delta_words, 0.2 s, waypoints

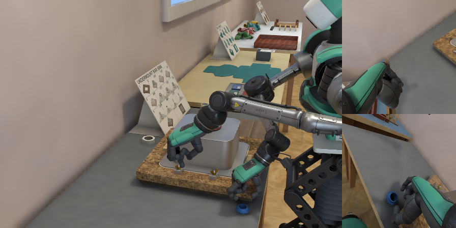R 238 712 1084, 1 100 0, -98 1 -22, 27, tips 16 18 107, 16 76 108, 6 44 74, -10 40 66, -22 39 60. L 31 509 949, -1 100 0, 98 1 -21, 0, tips 22 -44 81, 17 -48 125, 6 -43 75, -10 -40 66, -22 -38 60. Base. Camera 1513, 0 36 93, 100 0 0

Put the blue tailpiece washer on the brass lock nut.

R left 8 up 2 near 3 cw 1 open 1t500500500m500500499r500500500l500500500 L right 0t500500500i500500500m500500500r500500500l499500501 B500500500
